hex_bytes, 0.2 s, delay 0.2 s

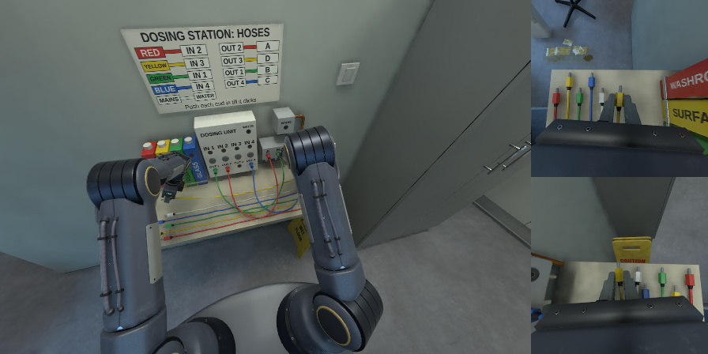R 201 625 606, 47 81 34, 38 16 -91, 14. L -426 627 458, -49 87 -8, -16 0 99, 16. Base. Camera 706, 0 73 68, 100 0 0

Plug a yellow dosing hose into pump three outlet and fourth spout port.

8219686AB76A8027EDFFF7D46476C775480291CFFF800800800
